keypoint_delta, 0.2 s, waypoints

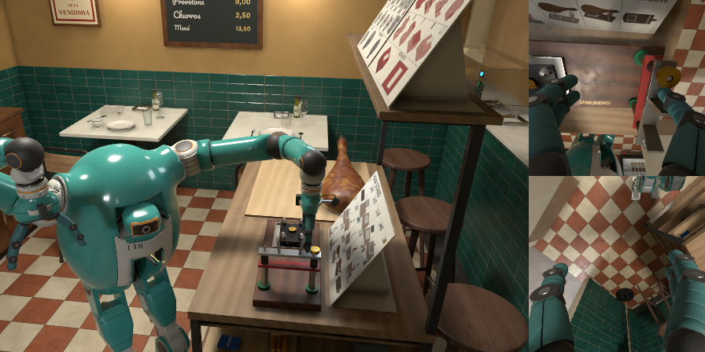R -485 573 815, 0 100 0, 72 0 69, 126, tips 0 -75 146, 12 74 147, -12 74 147. L 140 702 1091, 0 100 -1, -11 -1 -99, 104, tips 0 63 145, 12 -58 146, -12 -58 146. Base. Camera 1767, 1 42 91, 100 -1 0

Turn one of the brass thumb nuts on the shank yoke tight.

R501500500499499501499500501i500500500m500500500 L518501509500500507498500492t500493501i500500500m500500500 B500500500
